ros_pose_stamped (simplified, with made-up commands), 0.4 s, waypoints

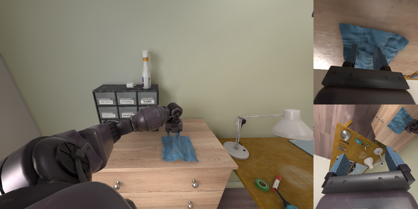R 459 14 566, 0 0 -100, 0 100 0, 94. L 567 417 49, 2 1 -100, 75 -66 1, 43. Camera 129 70 497, 61 68 -40, 75 -66 0
right_pose: {position: {x: 0.4594, y: 0.0139, z: 0.5659}, orientation: {x: 0.000, y: -1.000, z: 0.000, w: 0.000}}
right_gripper: {position: 0.0940}
left_pose: {position: {x: 0.5668, y: 0.4166, z: 0.0489}, orientation: {x: 0.911, y: 0.411, z: 0.012, w: 0.001}}
left_gripper: {position: 0.0429}

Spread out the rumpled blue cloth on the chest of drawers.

right_pose: {position: {x: 0.4594, y: 0.0136, z: 0.5659}, orientation: {x: 0.000, y: -1.000, z: 0.000, w: 0.000}}
left_pose: {position: {x: 0.4435, y: 0.3688, z: 0.0521}, orientation: {x: 0.911, y: 0.411, z: 0.009, w: 0.004}}
left_gripper: {position: 0.0283}
